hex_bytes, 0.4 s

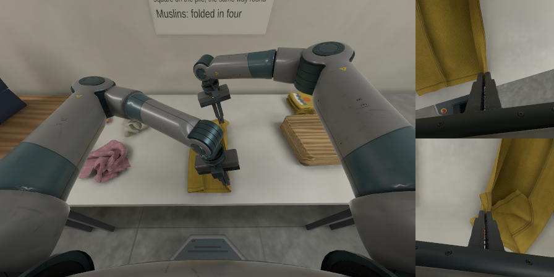R 66 468 524, 29 96 -1, -95 28 -10, 3. L 69 511 230, 29 96 0, 96 -29 -1, 4. Base. Head 0 49. Camera 576, 0 75 66, 100 0 0

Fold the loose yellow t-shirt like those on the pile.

7A49F283E8C681C62AFF77FF6FE815739806801FAB800800800800800
